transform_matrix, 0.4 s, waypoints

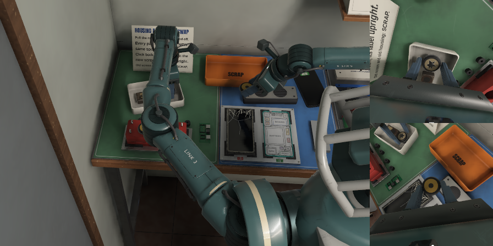R 538 74 85, 37 45 -81, 76 -64 -1, 45. L 624 307 34, 0 0 -100, -100 -5 0, 48. Base. Camera -308 417 1010, 62 -11 -77, -17 -98 0
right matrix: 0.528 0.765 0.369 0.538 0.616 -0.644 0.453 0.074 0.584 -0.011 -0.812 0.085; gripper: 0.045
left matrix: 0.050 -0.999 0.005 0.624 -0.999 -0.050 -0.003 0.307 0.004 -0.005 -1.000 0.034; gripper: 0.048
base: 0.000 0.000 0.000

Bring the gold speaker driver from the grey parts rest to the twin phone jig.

right matrix: 0.435 0.847 0.306 0.545 0.682 -0.531 0.502 0.186 0.588 -0.009 -0.809 0.079; gripper: 0.035
left matrix: 0.051 -0.999 0.005 0.624 -0.999 -0.051 -0.004 0.307 0.004 -0.004 -1.000 0.034
